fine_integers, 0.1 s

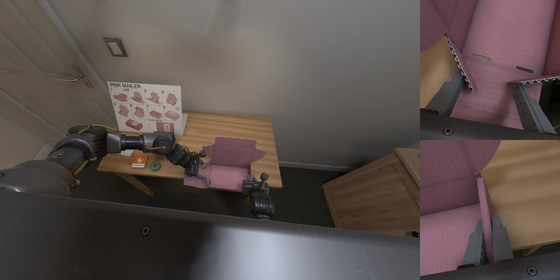R 388 -175 825, 75 0 -66, 0 -100 0, 9. L 402 75 815, 3 -50 -87, -100 -6 0, 67. Base. Head 6 57. Camera 119 7 1558, 54 6 -84, 10 -99 0
38785,-17530,82521,28577,40,12955,857,40203,7464,81480,19900,-18754,5316,6681,0,0,0,1034,9948

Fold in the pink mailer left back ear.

38793,-17441,82220,28648,-61,12867,0,38939,7333,81469,19534,-19064,5218,4981,1,-3,3,1004,9942
